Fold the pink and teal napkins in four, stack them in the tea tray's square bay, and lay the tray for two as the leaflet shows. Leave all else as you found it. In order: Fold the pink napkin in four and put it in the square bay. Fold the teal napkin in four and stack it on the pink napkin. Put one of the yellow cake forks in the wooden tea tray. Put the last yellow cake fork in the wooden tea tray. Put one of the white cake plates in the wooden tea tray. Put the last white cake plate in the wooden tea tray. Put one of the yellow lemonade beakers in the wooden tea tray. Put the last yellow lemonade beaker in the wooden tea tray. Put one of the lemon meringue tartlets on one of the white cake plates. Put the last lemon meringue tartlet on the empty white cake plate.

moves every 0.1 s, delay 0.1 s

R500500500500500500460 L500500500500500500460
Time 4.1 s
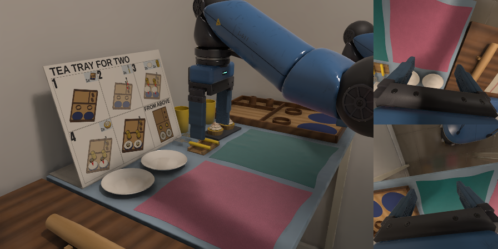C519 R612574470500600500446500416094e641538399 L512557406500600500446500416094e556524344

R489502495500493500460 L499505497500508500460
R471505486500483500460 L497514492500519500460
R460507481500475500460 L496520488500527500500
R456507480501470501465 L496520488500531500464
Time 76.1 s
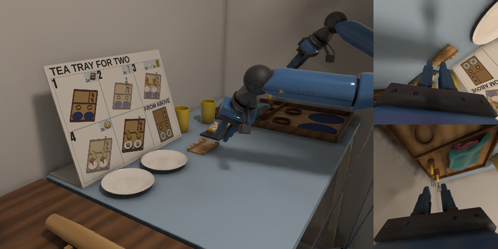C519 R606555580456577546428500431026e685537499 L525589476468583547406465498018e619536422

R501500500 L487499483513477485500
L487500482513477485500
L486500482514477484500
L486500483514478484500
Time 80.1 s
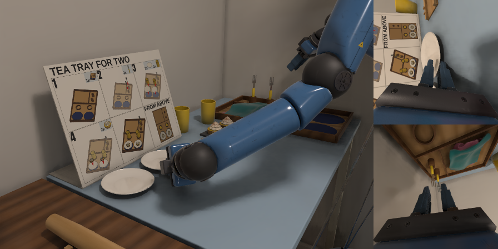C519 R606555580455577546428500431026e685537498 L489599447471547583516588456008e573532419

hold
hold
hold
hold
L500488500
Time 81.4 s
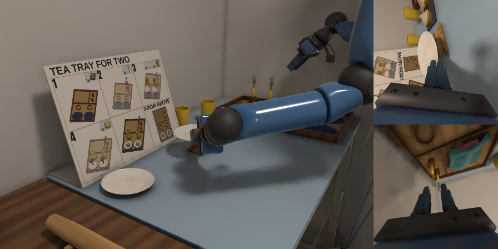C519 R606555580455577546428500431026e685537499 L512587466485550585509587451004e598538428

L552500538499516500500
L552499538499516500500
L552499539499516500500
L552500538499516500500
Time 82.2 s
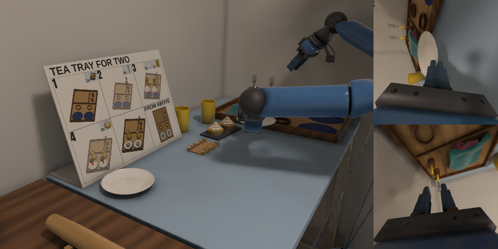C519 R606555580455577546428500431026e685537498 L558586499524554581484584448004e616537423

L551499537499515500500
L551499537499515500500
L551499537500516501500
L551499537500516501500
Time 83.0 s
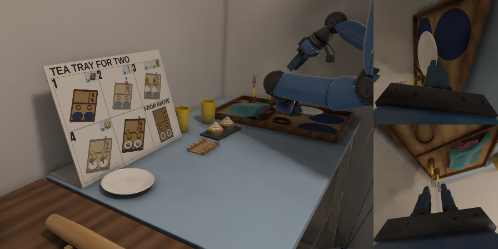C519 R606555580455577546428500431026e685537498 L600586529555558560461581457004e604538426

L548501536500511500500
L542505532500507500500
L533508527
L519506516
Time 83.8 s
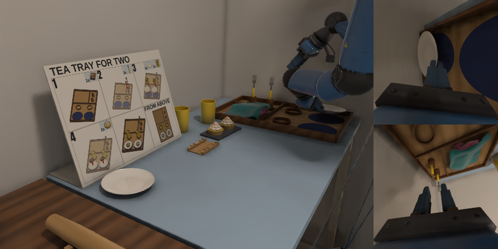C519 R606555580455577546428500431026e685537498 L628589550564560548452580464004e601536444

L500513502
L500514501500501499500
L499512500500500500514
L499508500500500500511
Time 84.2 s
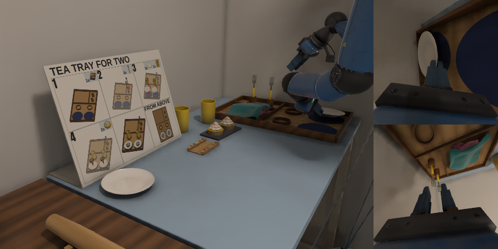C519 R606555580455577546428500431026e685537498 L628594550565559548452581465004e600536446

hold
hold
hold
hold
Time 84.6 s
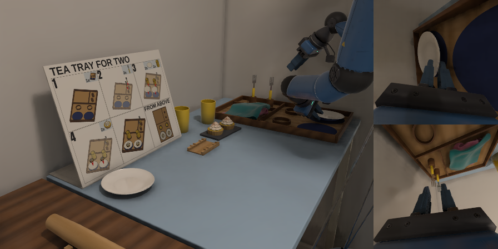C519 R606555580455577546428500431026e685537498 L628596551565559548452581465015e600536447

hold
hold
L492487493
L482475485500500500503
R500499499 L471471476
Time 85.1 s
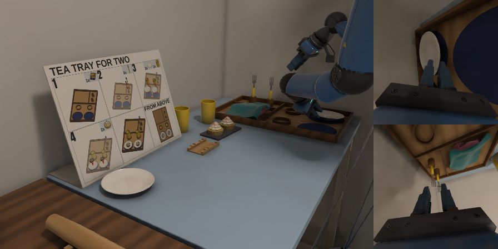C519 R606555580455577546428500431026e685537498 L625592549565559548452581465015e600536446

L464472468
L460479462
L458489458
L458497457
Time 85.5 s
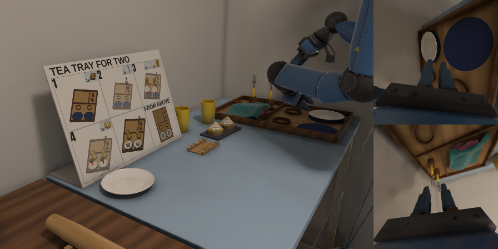C519 R606555580455577546428500431026e685537498 L611582536564559548452580465018e601538434

L458501456
L458503455
L457504455
L458504456
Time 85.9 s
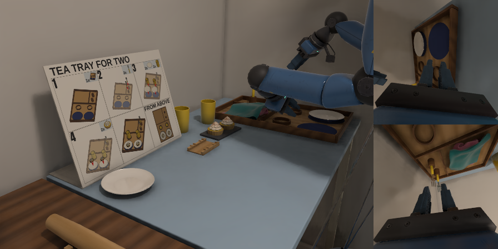C519 R606555580455577546428500431026e685537498 L590582515565559548453581465018e604538427

L458504456
L457504456500497500500
L457503457500493500500
L458503460500484499500
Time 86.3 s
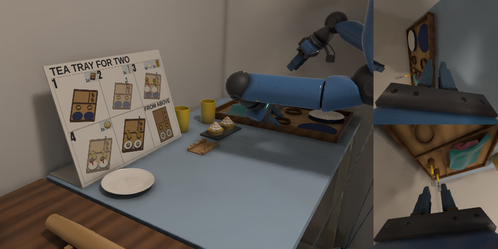C519 R606555580455577546428500431026e685537498 L571583496563558551454581464018e604538428

L458503463500475499500
L459503465501470499500
L459503466501468499500
L458503466501468499500
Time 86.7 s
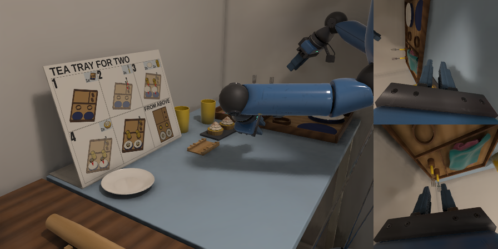C519 R606555580455577546428500431026e685537498 L553584480540556572472583451018e607538428

L457503465502468500500
L456503464502468500500
L456503463502467500500
L457502463502467500500
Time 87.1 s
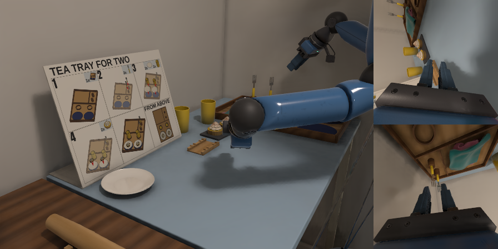C519 R606555580455577546428500431026e685537498 L534585464503553584498584447018e609538430

L457503461502468500500
L457503460502468501500
L457503459501467501500
L457502459501467501500
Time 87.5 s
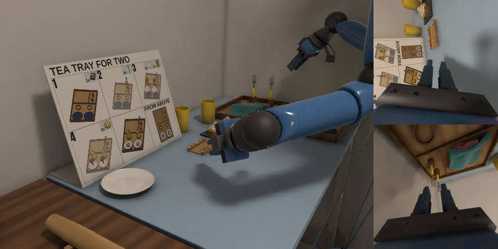C519 R606555580455577546428500431026e685537498 L515586447463550578522586455018e609538431

L457502458502467501500
L457503457502468502500
L457504456501470502500
L459507462500479501500
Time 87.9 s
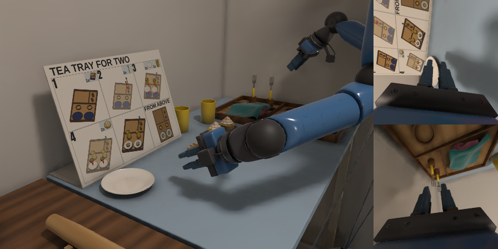C519 R606555580455577546428500431026e685537498 L497587429430548553538588472018e608538431

L464509471500489501500
L478507483
L493503494499498500500
hold
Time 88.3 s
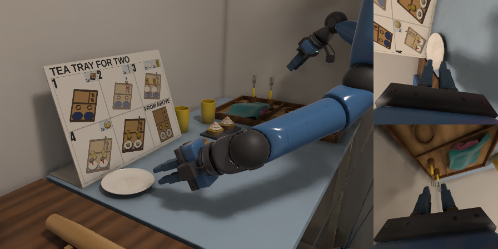C519 R606555580455577546428500431026e685537498 L484590419423547543541588478018e599538427

hold
hold
hold
L490513504
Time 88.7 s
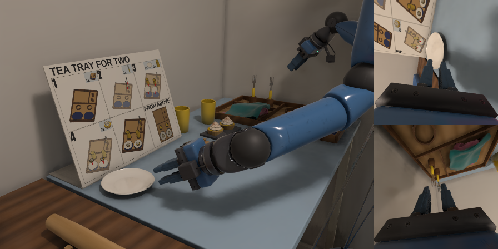C519 R606555580455577546428500431026e685537498 L485590419422547542541588477018e599538427

L482524509
L480522510
L482514509
L489506505
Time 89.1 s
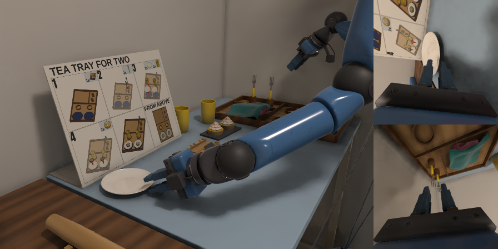C519 R606555580455577546428500431026e685537498 L477598423422547542541588478018e592537424

L498501502
hold
L501500500500500500482
hold
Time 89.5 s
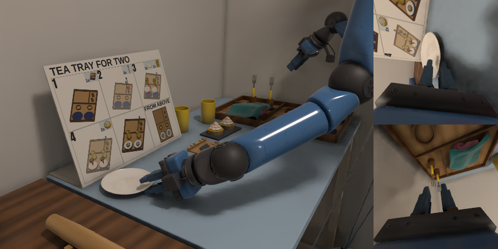C519 R606555580455577546428500431026e685537498 L476599424422547542541588477018e589537424

hold
hold
L500499500
hold
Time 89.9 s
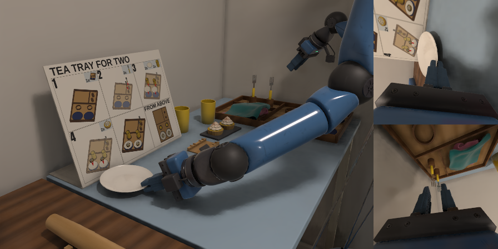C519 R606555580455577546428500431026e685537498 L476599424422547542541588477004e589537424

hold
L500499500501500500500
hold
hold
L500489500
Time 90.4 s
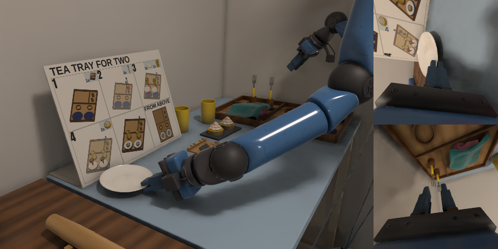C519 R606555580455577546428500431026e685537498 L476599424423547542542588478004e589537424

L503479502
L518478516500504500500
L534483532500509500500
L543489541500517500500
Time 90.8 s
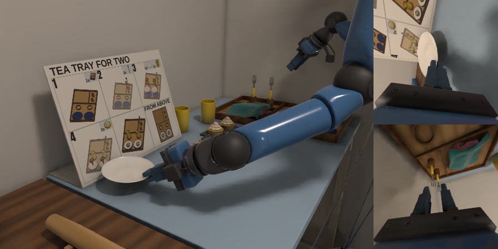C519 R606555580455577546428500431026e685537498 L479593426424548544542588477004e595537426

L546494544499525500500
L546497544499530500500
L546498543500532499500
L547498542500532499500
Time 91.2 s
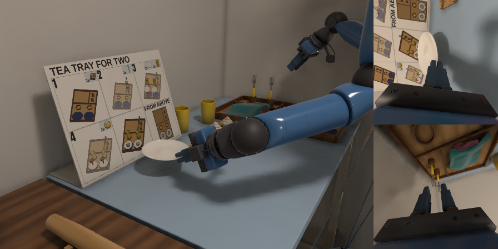C519 R606555580455577546428500431026e685537498 L499589445443549565532587462004e605538429

L547498542499532500500
L548498541499532500500
L549498540499532500500
L548497539499532500500
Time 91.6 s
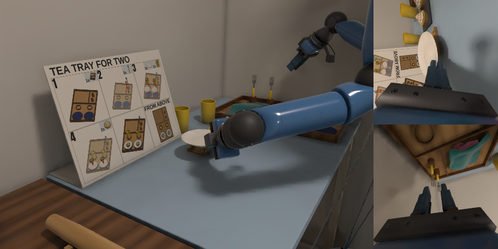C519 R606555580455577546428500431026e685537498 L519589463480552583512586450004e607538429

L548498538499532500500
L548498537500532500500
L548498536500531500500
L547497536499531500500
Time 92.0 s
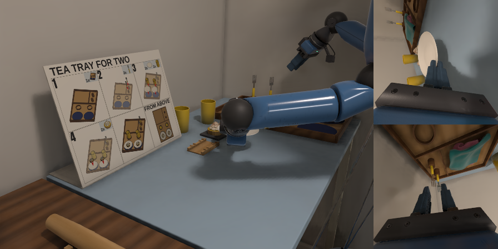C519 R606555580455577546428500431026e685537498 L541588480520554582487584448004e606538428

L547497536499532500500
L546498535500532501500
L546498534500531501500
L545497533500531501500
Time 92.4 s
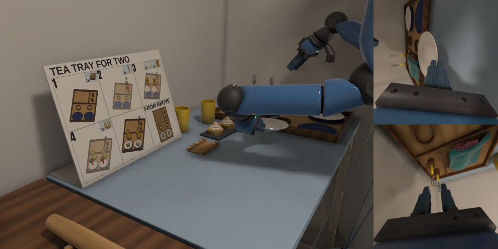C519 R606555580455577546428500431026e685537498 L562587495555556562463583458004e602538429

L545497533500532501500
L544497533500532501500
L543497533500531501500
L543498535500528501500
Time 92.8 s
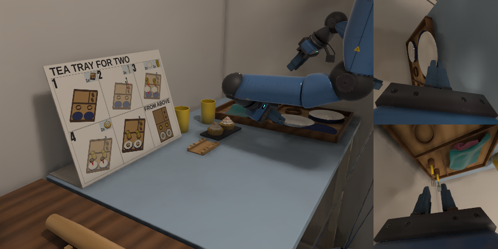C519 R606555580455577546428500431026e685537498 L579587507574558534447581476004e593537437

L542499536500523500500
L538503533501514500500
L531507527501506500500
L518505516
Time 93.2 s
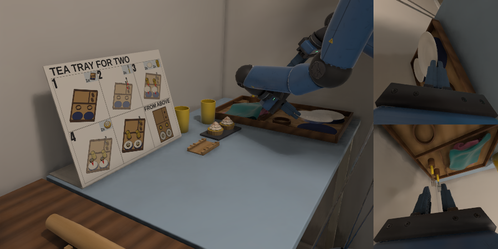C519 R606555580455577546428500431026e685537498 L599587524580560502440580498004e589533454

L506501506
hold
hold
L500506500500501499500
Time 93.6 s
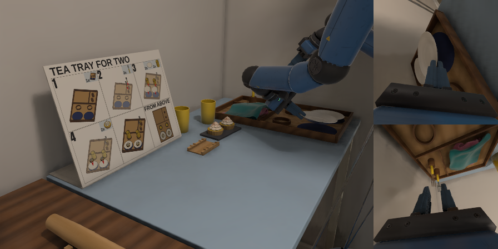C519 R606555580455577546428500431026e685537498 L604589528580560501440580499004e589532457

L501513500
L501515501
L501513501500500500514
L500507500500500500512
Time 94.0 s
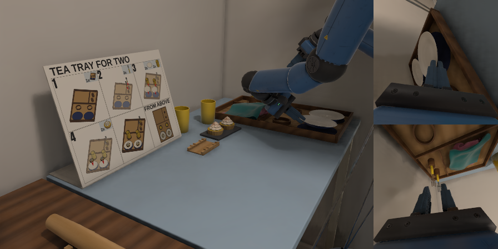C519 R606555580455577546428500431026e685537498 L604593527581559501441581499004e588531459

L500502499
hold
hold
hold
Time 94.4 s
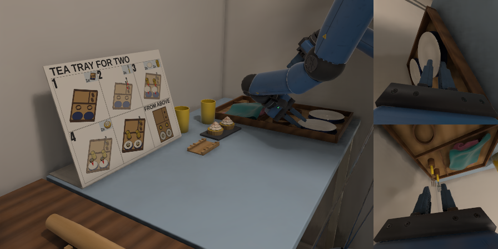C519 R606555580455577546428500431026e685537498 L604596528581559501441581500018e588531460

hold
hold
R479502492500497499540 L489491499
R458505484500493499540 L478482498501500501500
R452505481499491499540 L481482490503498506500
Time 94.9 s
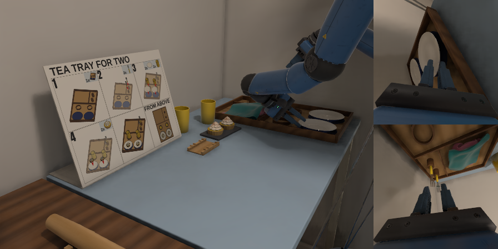C519 R603555579455577545429500429026e684537500 L603594527581559501441581499016e588531460

R453505481499490499540 L491486479504497511500
R453504481499489499536 L498488473506496516500
R451504479499488499500 L502490472507496521500
R448505478499488499500 L505492471508495524500
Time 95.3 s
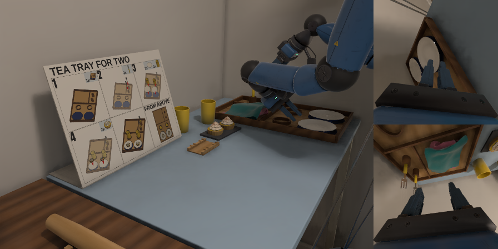C519 R581558571450578538440501420066e675538509 L597587520570571508429570502016e593536446

R444506478499487499500 L505493471509494526500
R442506477498486499500 L504493470509495527500
R441507477498486498500 L504492469508495527500
R441509477499486498500 L504491467508495526500
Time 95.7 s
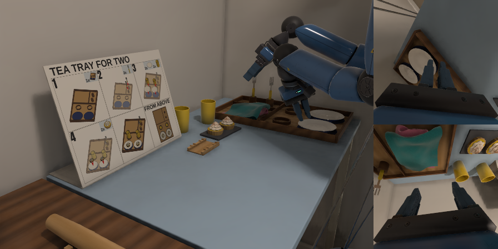C519 R557561561446580526457500410074e659536515 L599584507536590523407537502016e606537420

R443515479500486499500 L505490466507496524500
R448522482499488499500 L506490469505496519500
R460529489499492499500 L503494483503498509500
R473530495500496500500
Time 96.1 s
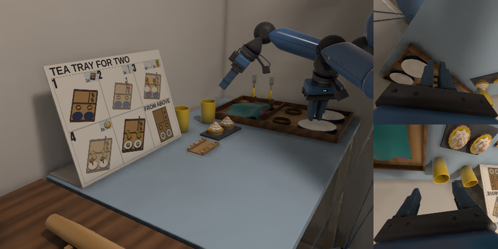C519 R533568552444582515475500403074e641530519 L601579493501594534400502497016e605531394

R487519499
L501500501
hold
hold
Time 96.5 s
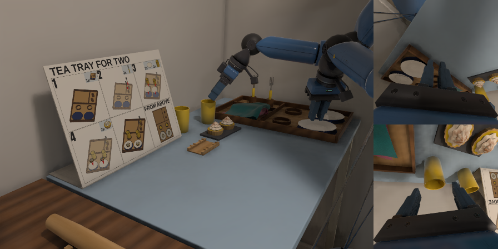C519 R525576551444582512479500402074e635528520 L600579492500594535400501497016e604530392

hold
R490518503
R480536506
R479537506
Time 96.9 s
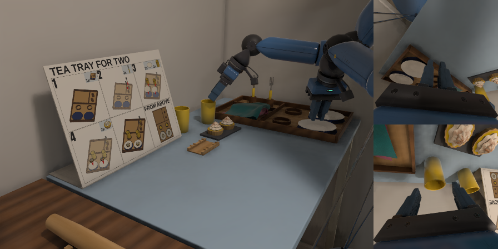C519 R524579551444582513479500402074e633527521 L601579492500594535400501497016e604530392

R484529504
R492516501
R498504500
hold
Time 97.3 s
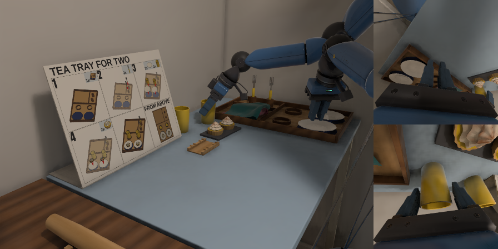C519 R517592553444582513479500402074e623520524 L600579492500594535400501497016e604530392

R501499500499500500480
R500500500
hold
hold
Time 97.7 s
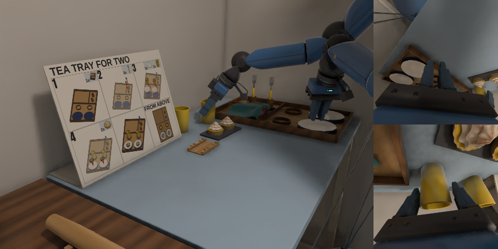C519 R517592553444582512479500402073e623520524 L601579492500594535400501497016e604530392

hold
hold
R500500500500500500492
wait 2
R500485500
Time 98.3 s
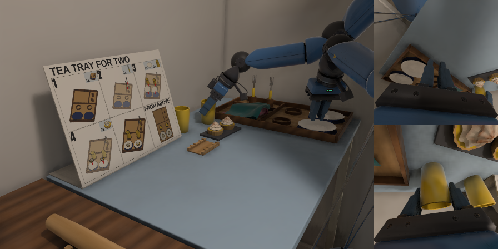C519 R517592553444582512479500402060e623520524 L601579492500594535400501497016e604530392

R502470501
R513461504501502500500
R527458508501505500500
R542467513500508500500
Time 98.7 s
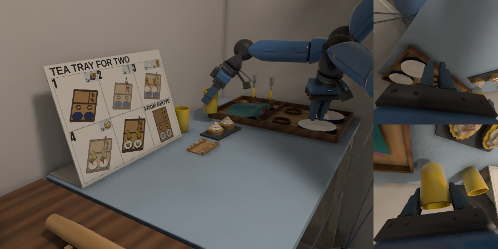C519 R519581553444582513478500403060e628523523 L600579492500594535400501497016e604530392

R554481517500511500500
R560492519500513500500
R561497519500513500500
R562499520500513500500
